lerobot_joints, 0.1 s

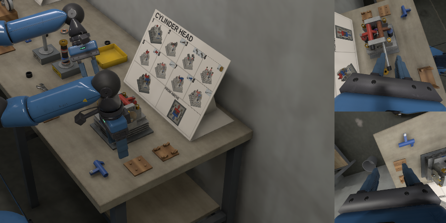R joints 20 8 104 2 -106 -23, 473 -352 1015, 10 0 -100, -6 100 0, 64. L joints -12 11 91 34 -91 92, 509 3 1011, 6 -57 -82, -97 18 -19, 30. Torso joints 845. Base. Camera 112 -1504 2076, 32 72 -61, 92 -40 1
{"right_j1.pos": 20.2, "right_j2.pos": 7.9, "right_j3.pos": 103.6, "right_j4.pos": 2.1, "right_j5.pos": -106.4, "right_j6.pos": -23.2, "right_grip.pos": 68, "left_j1.pos": -11.5, "left_j2.pos": 11.3, "left_j3.pos": 91.1, "left_j4.pos": 33.5, "left_j5.pos": -90.6, "left_j6.pos": 91.7, "left_grip.pos": 31, "t1.pos": 845.0, "forward.pos": 0.0, "left.pos": 0.0, "turn_left.pos": 0.0}

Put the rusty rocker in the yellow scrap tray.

{"right_j1.pos": 19.5, "right_j2.pos": 4.0, "right_j3.pos": 105.0, "right_j4.pos": 3.0, "right_j5.pos": -103.9, "right_j6.pos": -23.7, "right_grip.pos": 68, "left_j1.pos": -18.2, "left_j2.pos": 14.3, "left_j3.pos": 90.6, "left_j4.pos": 24.3, "left_j5.pos": -93.8, "left_j6.pos": 84.6, "left_grip.pos": 31, "t1.pos": 845.0, "forward.pos": 0.1, "left.pos": 0.0, "turn_left.pos": 0.0}
